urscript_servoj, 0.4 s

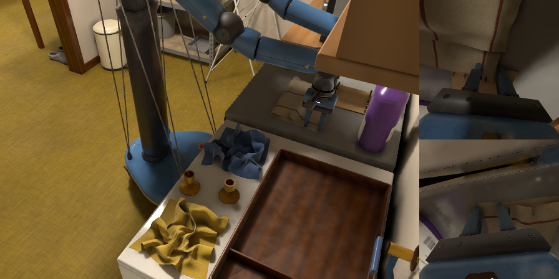R joints -7 44 41 0 -85 -82, 664 -142 863, 0 0 -100, -100 1 0, 36. L joints -12 47 36 0 -83 11, 667 93 869, 0 0 -100, 1 100 0, 36. Torso joints 726. Base. Camera 757 -1108 1610, -33 66 -67, 89 45 0
servoj([-0.1254, 0.7594, 0.7205, -0.0010, -1.4824, -1.4393]) # right
rq_move(158) # right
servoj([-0.2073, 0.8139, 0.6357, -0.0018, -1.4479, 0.1958]) # left
rq_move(158) # left
set_torso([0.726])
set_base([0.000, 0.000, 0.0000])

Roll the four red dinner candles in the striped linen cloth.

servoj([-0.1248, 0.7593, 0.7133, -0.0013, -1.4747, -1.4400]) # right
rq_move(166) # right
servoj([-0.2076, 0.8136, 0.6287, -0.0001, -1.4387, 0.1956]) # left
rq_move(166) # left
set_base([0.000, 0.000, 0.0002])
